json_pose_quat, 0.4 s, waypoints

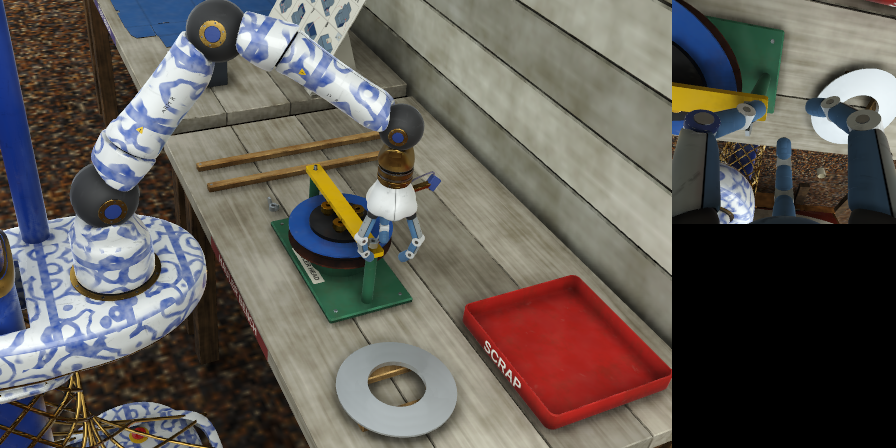R 512 -174 173, 0 0 -100, -35 -94 0, 49, tips 0 -30 145, 29 17 147, -30 17 147. Base. Camera -60 -1129 1063, 35 71 -61, 92 -40 6
{"arm": {"position": [0.512, -0.174, 0.173], "rotation": [0.000, 0.984, -0.180, -0.001], "gripper": 0.049, "thumb": [0.000, -0.030, 0.145], "index": [0.029, 0.017, 0.147], "middle": [-0.030, 0.017, 0.147]}, "base": [0.000, 0.000, 0.000]}

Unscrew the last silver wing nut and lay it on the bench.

{"arm": {"position": [0.488, -0.148, 0.172], "rotation": [0.001, 0.984, -0.181, 0.000], "gripper": 0.053, "thumb": [0.000, -0.036, 0.147]}, "base": [0.000, 0.000, 0.001]}
